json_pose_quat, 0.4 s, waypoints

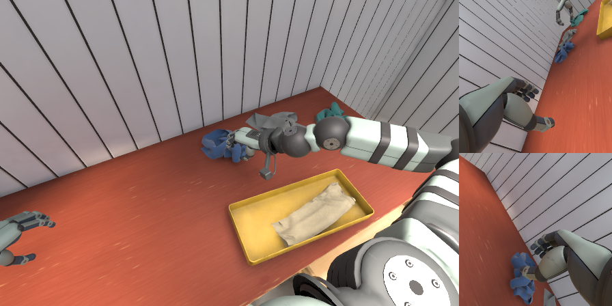R 476 -251 1040, 30 13 -94, 87 37 33, 36, tips 12 15 104, 18 64 105, 3 63 105, -10 64 102. L 450 245 1054, 24 -24 -94, -65 68 -34, 55, tips 12 -5 104, 17 -73 105, 4 -73 105, -10 -73 102. Base. Head -28 50. Camera 121 -36 1531, 57 -30 -77, -47 -88 0
{"right": {"position": [0.476, -0.251, 1.040], "rotation": [0.091, 0.542, 0.824, 0.142], "gripper": 0.036, "thumb": [0.012, 0.015, 0.104], "index": [0.018, 0.064, 0.105], "middle": [0.003, 0.063, 0.105], "ring": [-0.010, 0.064, 0.102]}, "left": {"position": [0.450, 0.245, 1.054], "rotation": [0.069, -0.368, 0.913, -0.159], "gripper": 0.055, "thumb": [0.012, -0.005, 0.104], "index": [0.017, -0.073, 0.105], "middle": [0.004, -0.073, 0.105], "ring": [-0.010, -0.073, 0.102]}, "base": [0.000, 0.000, 0.000], "head": [-0.489, 0.872]}

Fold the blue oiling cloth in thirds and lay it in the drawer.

{"right": {"position": [0.524, -0.370, 0.940], "rotation": [0.090, 0.569, 0.807, 0.130], "index": [0.018, 0.063, 0.105], "middle": [0.003, 0.064, 0.105]}, "left": {"position": [0.450, 0.244, 1.054]}}
